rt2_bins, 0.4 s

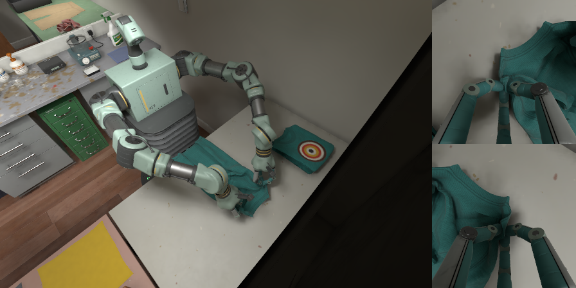R 701 -73 40, 27 21 -94, 6 -98 -20, 1, tips 0 -10 143, 6 5 141, -6 5 142. L 696 89 42, 27 -20 -94, -4 -98 19, 2, tips 0 10 143, 7 -5 142, -7 -4 142. Base. Camera 933 -335 901, -48 39 -78, 68 73 -6

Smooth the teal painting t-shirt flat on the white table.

0 134 128 120 127 135 128 218 128 128 128 128 128 128 128 128 128 134 129 120 127 135 128 217 128 128 128 128 128 128 128 128 128 128 128 128
